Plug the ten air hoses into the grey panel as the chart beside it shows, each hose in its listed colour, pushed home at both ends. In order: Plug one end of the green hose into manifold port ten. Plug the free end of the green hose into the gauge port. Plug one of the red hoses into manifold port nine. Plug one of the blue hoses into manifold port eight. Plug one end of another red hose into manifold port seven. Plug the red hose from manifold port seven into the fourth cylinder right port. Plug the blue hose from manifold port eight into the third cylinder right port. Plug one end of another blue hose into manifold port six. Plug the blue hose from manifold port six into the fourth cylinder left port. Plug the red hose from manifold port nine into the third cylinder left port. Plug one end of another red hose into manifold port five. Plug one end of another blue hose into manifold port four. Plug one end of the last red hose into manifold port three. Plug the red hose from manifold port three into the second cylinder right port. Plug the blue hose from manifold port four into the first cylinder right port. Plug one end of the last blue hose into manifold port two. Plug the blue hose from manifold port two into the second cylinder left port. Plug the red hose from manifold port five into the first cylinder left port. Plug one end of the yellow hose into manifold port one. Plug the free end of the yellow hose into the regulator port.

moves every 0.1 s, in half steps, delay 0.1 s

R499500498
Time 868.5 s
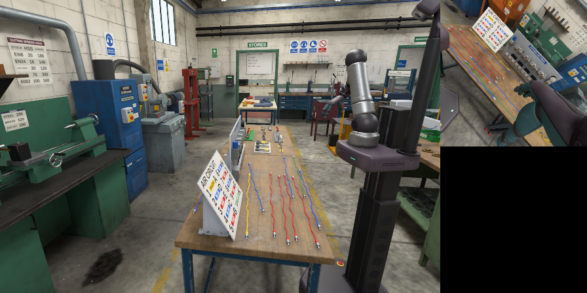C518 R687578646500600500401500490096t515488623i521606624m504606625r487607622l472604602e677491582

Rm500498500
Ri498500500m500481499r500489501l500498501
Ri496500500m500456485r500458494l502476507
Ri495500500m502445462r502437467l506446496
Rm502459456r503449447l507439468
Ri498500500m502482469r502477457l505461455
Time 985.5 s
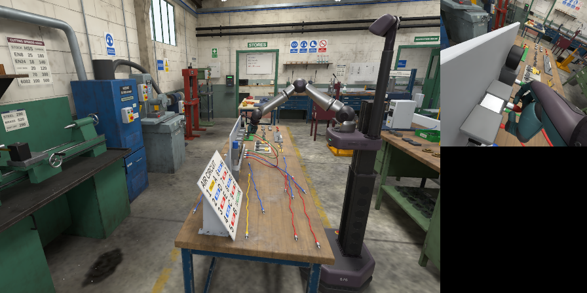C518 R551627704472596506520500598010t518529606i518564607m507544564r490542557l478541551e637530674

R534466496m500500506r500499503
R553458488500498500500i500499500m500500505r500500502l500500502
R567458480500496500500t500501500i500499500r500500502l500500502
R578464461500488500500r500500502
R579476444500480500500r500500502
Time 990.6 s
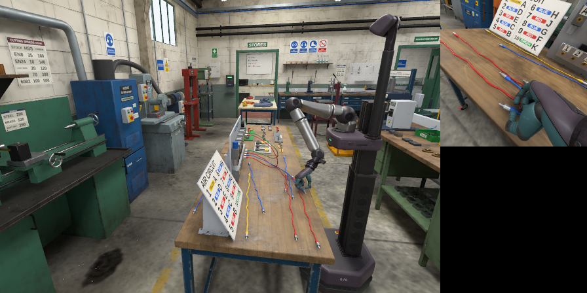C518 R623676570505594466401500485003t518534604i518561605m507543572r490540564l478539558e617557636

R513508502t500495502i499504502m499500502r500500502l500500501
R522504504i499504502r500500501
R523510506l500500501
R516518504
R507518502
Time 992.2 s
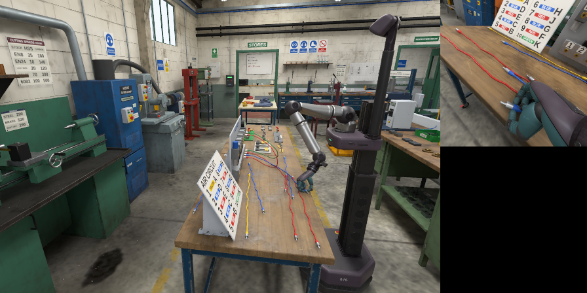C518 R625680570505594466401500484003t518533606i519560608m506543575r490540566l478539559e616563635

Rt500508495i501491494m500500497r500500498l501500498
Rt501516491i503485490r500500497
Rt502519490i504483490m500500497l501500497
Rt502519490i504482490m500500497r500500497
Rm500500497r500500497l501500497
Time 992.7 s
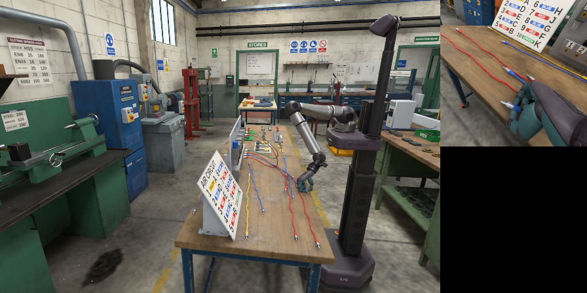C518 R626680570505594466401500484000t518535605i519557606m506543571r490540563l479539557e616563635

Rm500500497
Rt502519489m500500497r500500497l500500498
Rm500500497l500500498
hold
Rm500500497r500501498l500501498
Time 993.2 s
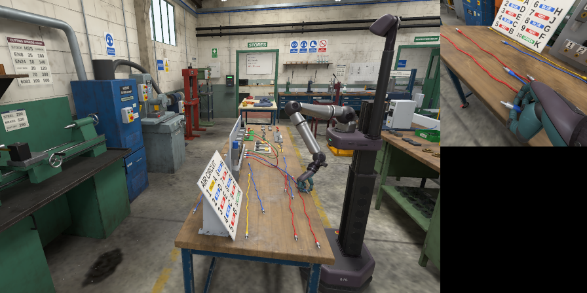C518 R626680570505594466401500484000t518535605i519557607m506543567r490540559l479539554e616563635

hold
hold
Rm500501499r499501499l500501499
hold
R501496504
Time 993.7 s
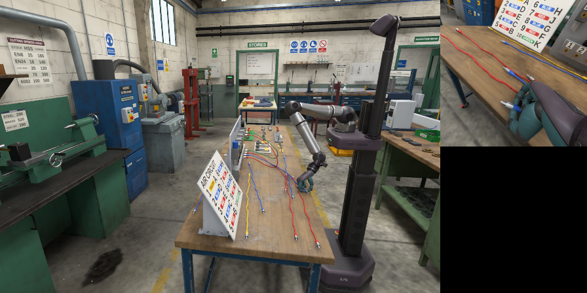C518 R626680570505594466401500484000t518535605i519557607m506544564r490541557l478541551e616563635

R500486508m500501499r500501499l500501500
R499466517
R497446526500502500500t502516491i503485491r500501499l500501499
R497430539500508500500t501512494i502489494m500501499r500501499e516430539
R497422551500516500500t501508496i502492496e522424545
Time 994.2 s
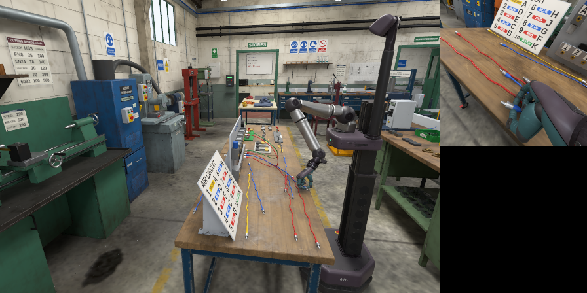C518 R625674573505594466401500485001t518535605i519557607m506545562r490542556l478542551e616558637

R494422562500526500500r500501499e525424549
R493426571500536500500e528426544
R490434576502542499500t501510495i501490495m500499501e529434541
R489440579502546499500t501513493i501488493
R487448579502546499500t501515492i502486492
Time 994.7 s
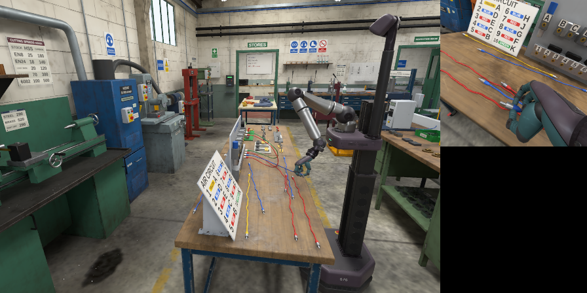C518 R623659586498594466400500507002t518535606i519558608m506545562r490543555l478542550e621543646

R485454580502546499500t502516490i504484490
R483460582502546499500t502518489i504483489
R481462581502548499500
R479464582502548499500t502514492i503487492m500501499
R475466581502548499500t501510495i502491495
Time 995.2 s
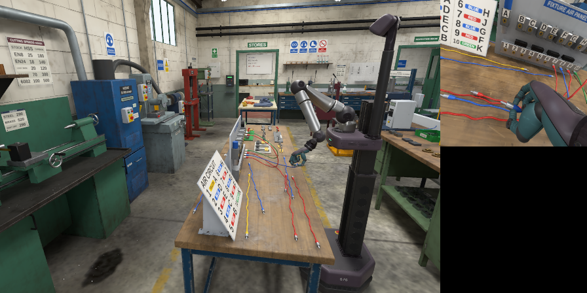C518 R619650603488594470408501540001t518535605i518557607m506545563r490543555l478542550e628532654

R471466582502548499500t501508496i502492496e540456534
R467466583502546499500
R463466584502546499500
R461466585502546499500
R457464584502548499500
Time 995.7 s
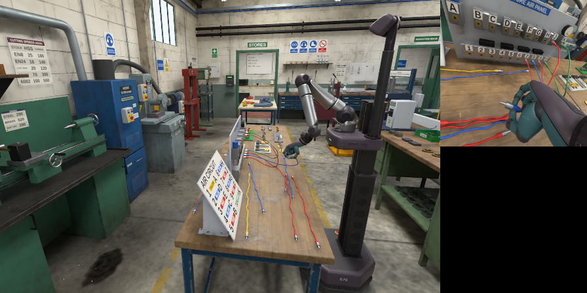C518 R612644618480595476425501566002t518535606i520558608m506546562r490543555l478542550e637522661

R452464584502548499500
R449464585502548499500
R444464584502546499500e536474516
R443464586501546498500e531482518
R438464586501546498500e524488518
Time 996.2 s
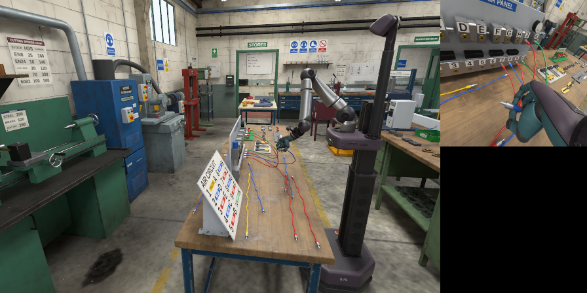C518 R600636638473595486454500589002t518535606i520558608m506546562r490543555l478542550e646514664

R435466587501548498500
R433466588502548499500
R431466588500548500500
R429464589500546500500
R426466585500546500500
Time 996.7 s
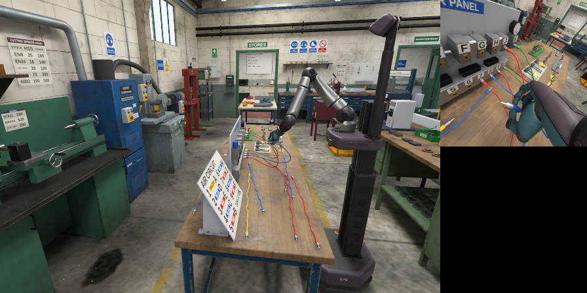C518 R586629656471596496487500599002t518535605i520558608m506546562r490543555l478542550e649513667

R425470582502542499500
R421482570502536499500
R418494559502528499500t501510495i501490494m500499501r500500501
R417506542500518500500t501508496i501491495
R419514529t501510495i501490494
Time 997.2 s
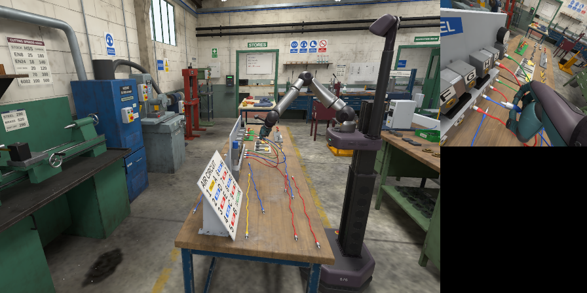C518 R570625671472596504512500599002t518535605i520558608m506546562r490543555l478542550e644519670

R428516518t502512494i502488493
R439512512t502515492i502486491
R455506510t502517491i501484489
R470502505t502514493i497487492r500500499
R485500505t502510495i500490495m500500499
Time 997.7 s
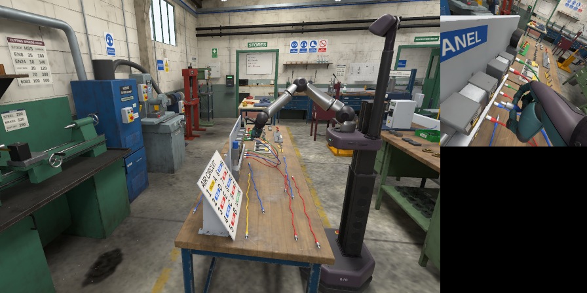C518 R555628675472596505516500599001t518535606i519557607m506545563r490543556l478542550e636528670

Rt502508496i502492496
Rt501508496
hold
hold
hold
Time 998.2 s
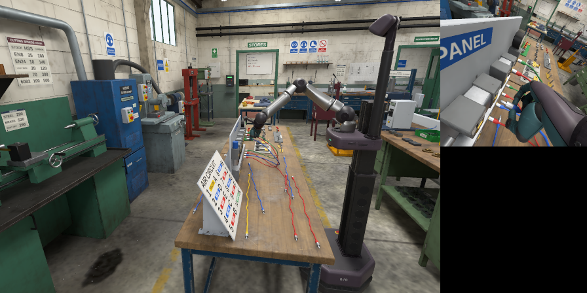C518 R553628676472596505516500599002t519534606i520557608m506545562r490543555l478542550e635530669

hold
R500500500500498500500
R496500501500496500500
R490500503500492500500
R489500504500492500500
R489500504
R489498504
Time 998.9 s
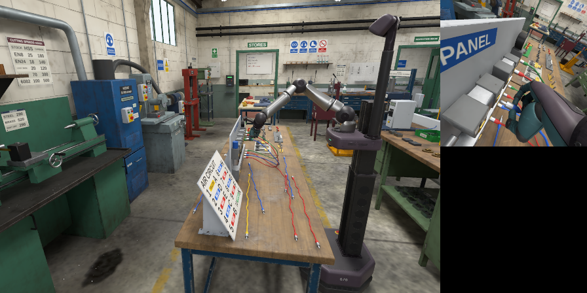C518 R552629676472596504513500599002t519534606i520557608m506545562r490543555l478542550e635530670

R490496501
R490494501
R492494500
Rt501511495i501490494m500500501
R493496498t501513493i501488492
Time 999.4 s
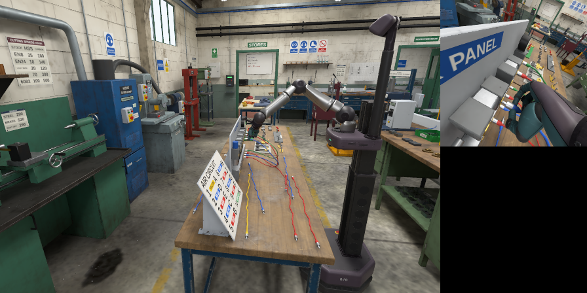C518 R549628676472596504512500599002t519534606i519558608m506545562r490543555l478542550e634531669

Rt502515492i502486491
R495498497t502516491i501483489
Rt502518489i498481486
Rt503519489
Rt503517490i504483489
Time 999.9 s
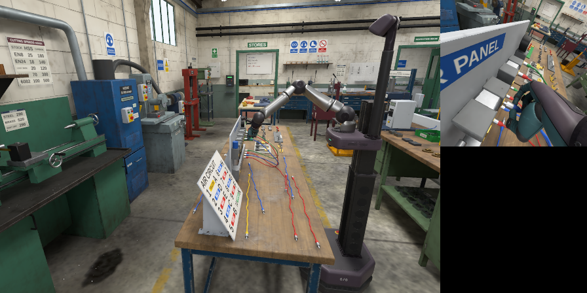C518 R549628677472596504512500599001t518535605i520558608m506545563r490543555l478542550e634532669

Rt502514493i503486492
Rt502512493i503487492m500500499
R500498500t501510495i502489494
R498498501
R492498500t502513493i503487492
R487498500t502516492i503484490m500500501
R481496500t502518490i504482488
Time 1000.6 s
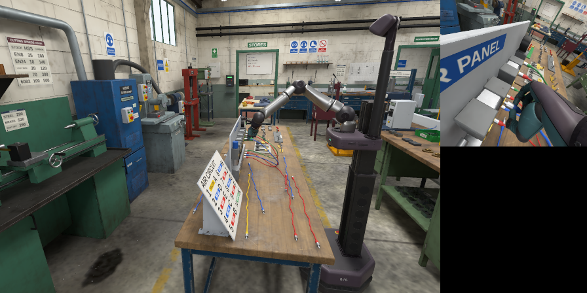C518 R548628676472596504512500599001t519535605i518558608m506545562r490543555l478542550e633532669

R477496501t503520488i505480486
R475496499t504522486i505478483
R474496497t504523484i506477482
hold
hold
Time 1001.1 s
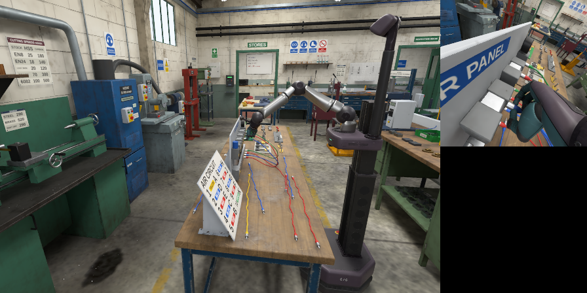C518 R546628677472596504512500599001t517536605i518558608m506545563r490543555l478542550e632534668

hold
R491496499
R499498498
R506498498
R510498499
hold
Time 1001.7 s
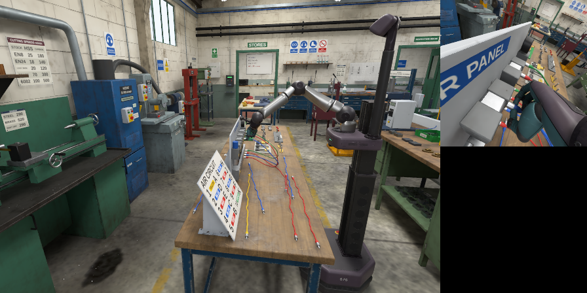C518 R546628676471596504512500599000t517536605i518558608m506545563r490543555l478542550e632533669

R508498500
hold
hold
R504498499t501518490i504481488
R500498500t500507497i501493497
Rt500499500i500501500
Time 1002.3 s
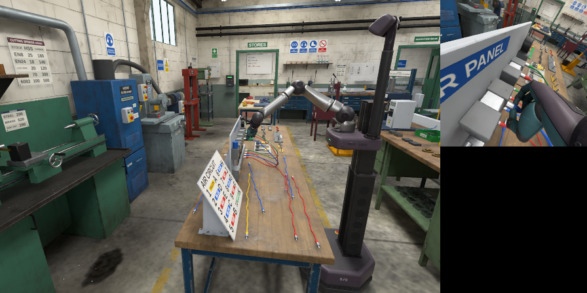C518 R547628676472596504512500599000t518536605i518558608m506545563r490543555l478542550e633533669

Rt501496501i500503500
R502494501t501495500i500504499
R506488500t499490500i499509499m500499505r500498504l501498502
R518474499t499493501m500499506r500499503l501498505
R534464496t499497500i499504500m500500506r500498507l501497505
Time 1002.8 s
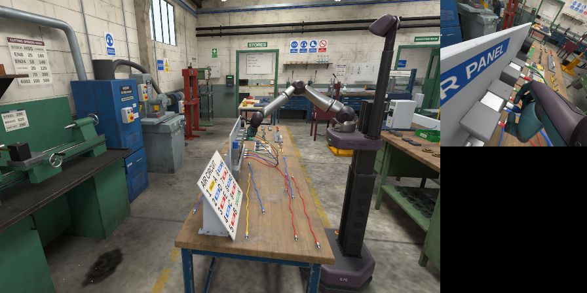C518 R547627676472596504512500599009t519530606i518564608m506544564r490542556l478542550e633532669

R551458489500498500500m500500506r500499504l500499505
R564460478500494500500m500500505
R564472457500488500500r500500502l500500503e540450502
R556486437498482501500m500500502r500500502
R537504409499474502500r500500502
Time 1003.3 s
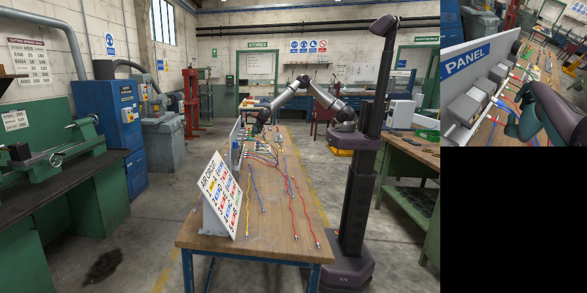C518 R557620672471596502507500600014t518526606i517568608m506544573r490541563l478539558e640523669

R519520390499466502500r500500502l501500501
R504530375501460502500r500500502
R498534371501458502500
R498534369499458502500
R498534369499458502500
